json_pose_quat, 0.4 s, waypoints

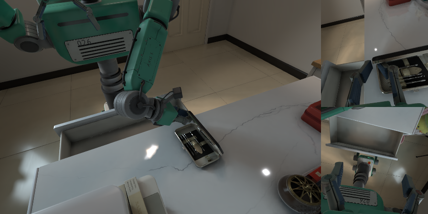R 395 -69 1074, 0 0 -100, 0 -100 0, 116. L 572 202 808, -3 81 -58, 100 4 0, 13. Base. Camera 908 -3 1220, -69 23 -68, 36 93 -5
{"right": {"position": [0.395, -0.069, 1.074], "rotation": [0.000, 1.000, 0.000, -0.001], "gripper": 0.116}, "left": {"position": [0.572, 0.202, 0.808], "rotation": [0.329, -0.616, -0.641, -0.319], "gripper": 0.013}, "base": [0.000, 0.000, 0.000]}

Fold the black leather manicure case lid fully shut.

{"right": {"position": [0.395, -0.069, 1.073]}, "left": {"position": [0.573, 0.169, 0.795], "rotation": [0.293, -0.632, -0.658, -0.285], "gripper": 0.012}, "base": [0.001, 0.000, 0.000]}
